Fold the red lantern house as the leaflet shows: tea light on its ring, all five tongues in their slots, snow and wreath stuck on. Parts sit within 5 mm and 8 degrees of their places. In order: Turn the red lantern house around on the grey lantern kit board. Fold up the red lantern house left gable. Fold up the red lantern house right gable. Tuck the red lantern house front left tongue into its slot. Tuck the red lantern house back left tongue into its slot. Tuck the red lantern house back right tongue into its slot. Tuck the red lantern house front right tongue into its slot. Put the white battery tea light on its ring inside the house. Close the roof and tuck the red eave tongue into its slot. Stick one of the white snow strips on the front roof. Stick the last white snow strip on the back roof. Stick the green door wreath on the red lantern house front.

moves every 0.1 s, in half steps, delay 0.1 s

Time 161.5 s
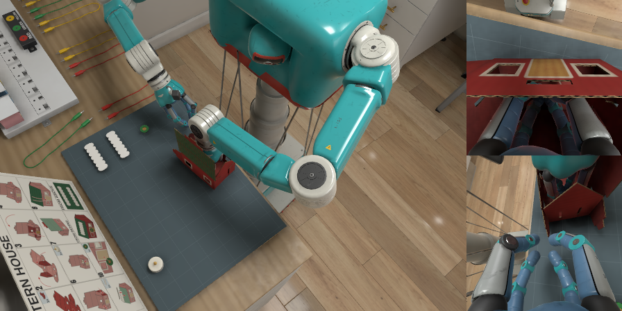C562 R477734405554575461419559500021t500482624i517500623m500517623r483500623e420703492 L491747376498600498600502506000t500504622i506500622m500495622r494500622e549681334

R507514496522526486500 L503510501
R508516494527532482500 L503514501t500472477i462500463r538500462
R510516493527532482500 L502516499
R514514488522526486500 L502520499
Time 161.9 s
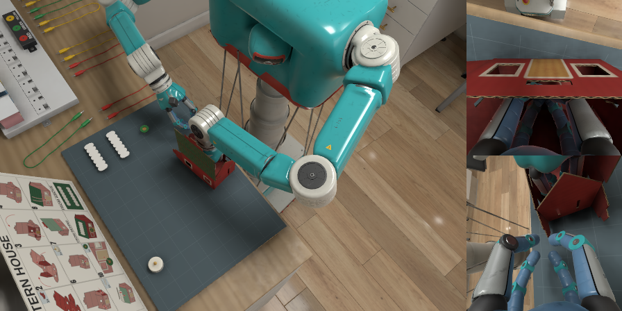C562 R478736404554575462426564520021t500482624i517500623m500517623r483500623e421705491 L491747376498600498600502506000t500504622i506500622m500495622r494500622e549681334

R521512484515520490500
R521506481512516492500
R519502485507510496500
R509500492490488507500
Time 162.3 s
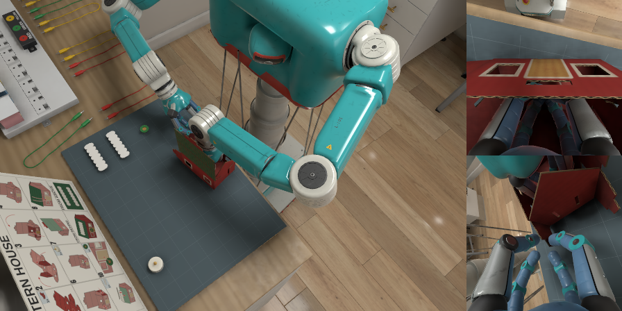C562 R483739401554575463436566540021t500482624i517500623m500517623r483500623e424708487 L491747376498600498600502506000t500504622i506500622m500495622r494500622e549681334

R502498496472462519500
R495498496463448524500
R495498496462446525500
R493498497462448525500
